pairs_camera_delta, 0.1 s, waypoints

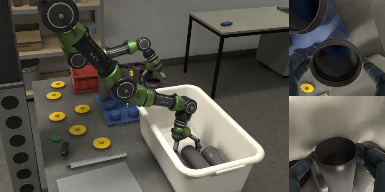R 210 267 1525, 38 87 32, 89 -44 15, 70, tips 0 -45 146, 12 42 147, -12 42 147. L 48 -65 1792, -5 87 50, 96 17 -20, 83, tips 0 50 145, 12 -50 147, -12 -50 147. Base. Camera 1038, 4 -86 -50

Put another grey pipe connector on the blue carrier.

R: position x=+0 y=-1 z=+0 grip=-17 thumb thumb_x=+0 thumb_y=+26 thumb_z=-5 index index_x=+0 index_y=-18 index_z=-2 middle middle_x=+0 middle_y=-19 middle_z=-2 | L: position x=+1 y=-41 z=-24 grip=+20 thumb thumb_x=+0 thumb_y=+11 thumb_z=+0 index index_x=+0 index_y=-9 index_z=+0 middle middle_x=+0 middle_y=-10 middle_z=+0 | base forward=-1 left=+1 turn_left=+0.0
